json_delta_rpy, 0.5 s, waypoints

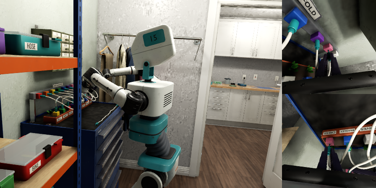R 700 -237 106, 70 -7 -71, 9 100 -1, 11. L 748 -143 163, 87 -42 -26, 11 -36 93, 11. Base. Camera -364 1088 427, 39 -90 -18, -91 -41 6

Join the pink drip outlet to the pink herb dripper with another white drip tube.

{"right": {"position": {"x": 0.3, "y": -3.6, "z": -40.5}, "rotation": {"roll": -0.4, "pitch": 3.4, "yaw": -0.4}, "grip": 0.00}, "left": {"position": {"x": 30.5, "y": 17.6, "z": 1.2}, "rotation": {"roll": 0.0, "pitch": -1.0, "yaw": 2.6}, "grip": 0.00}, "base": {"forward": -0.3, "left": 0.0, "turn_left": 0.0}}
